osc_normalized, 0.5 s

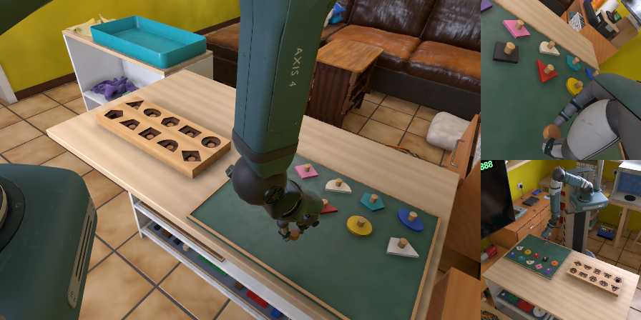R 204 -411 67, -1 0 -100, 31 -95 0, 10, tips 15 28 124, 15 62 125, 6 44 71. Base. Camera -133 -208 559, 74 -18 -64, -20 -98 5

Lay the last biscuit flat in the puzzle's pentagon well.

[0.606, 0.448, 0.001, 0.002, -0.010, 0.443, 0.88, 0.000, 0.000, 0.000, 0.000, 0.000, 0.000, 0.000, 0.000, 0.000, 0.000, 0.000, 0.000]
